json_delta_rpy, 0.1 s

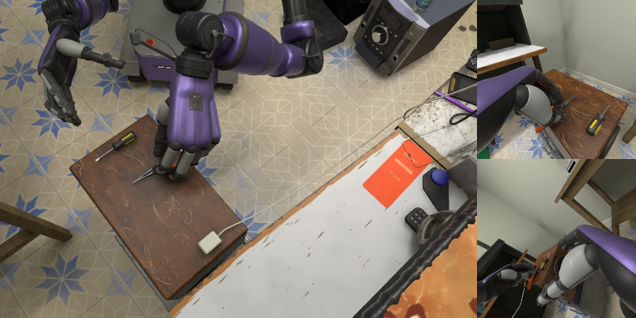R 765 -119 663, 52 85 0, 85 -52 -6, 168, tips 26 -19 216, 37 182 218, 7 183 219, -22 184 213, -49 181 180. L 965 105 664, 29 -41 -87, -92 -36 -14, 29, tips 26 -55 218, 41 -109 219, 11 -110 220, -17 -70 116, -37 -68 104. Camera 1284 297 1509, -37 1 -93, -7 100 4

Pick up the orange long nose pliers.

{"left": {"position": {"x": -0.4, "y": -0.5, "z": 5.7}, "rotation": {"roll": -0.3, "pitch": 0.2, "yaw": -0.4}}}
